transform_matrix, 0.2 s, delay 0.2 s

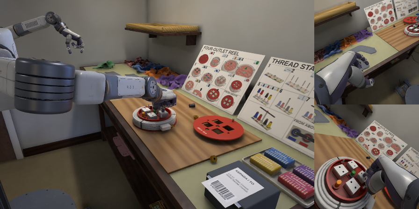R 596 -319 869, 27 21 -94, 88 35 33, 0, tips 21 44 80, 17 48 124, 6 44 74, -10 40 66, -22 38 59. L 422 359 1030, -10 -36 -93, -97 23 2, 27, tips 15 -14 124, 21 -77 125, 6 -34 76, -9 -32 67, -20 -34 61. Base. Camera 162 -966 1225, 49 78 -39, 85 -53 0
right matrix: -0.395 0.878 0.270 0.596 0.914 0.346 0.211 -0.319 0.092 0.330 -0.940 0.869; gripper: 0.000; thumb: 0.021 0.044 0.080; index: 0.017 0.048 0.124; middle: 0.006 0.044 0.074; ring: -0.010 0.040 0.066; little: -0.022 0.038 0.059
left matrix: -0.207 -0.973 -0.102 0.422 -0.904 0.230 -0.360 0.359 0.374 0.017 -0.927 1.030; gripper: 0.027; thumb: 0.015 -0.014 0.124; index: 0.021 -0.077 0.125; middle: 0.006 -0.034 0.076; ring: -0.009 -0.032 0.067; little: -0.020 -0.034 0.061
base: 0.000 0.000 0.000

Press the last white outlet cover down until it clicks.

right matrix: -0.395 0.878 0.270 0.597 0.914 0.346 0.210 -0.318 0.091 0.330 -0.940 0.854; index: 0.017 0.048 0.125; ring: -0.010 0.040 0.067; little: -0.022 0.038 0.060
left matrix: -0.207 -0.973 -0.101 0.422 -0.904 0.229 -0.360 0.360 0.374 0.017 -0.927 1.030; middle: 0.006 -0.034 0.077; little: -0.019 -0.034 0.062
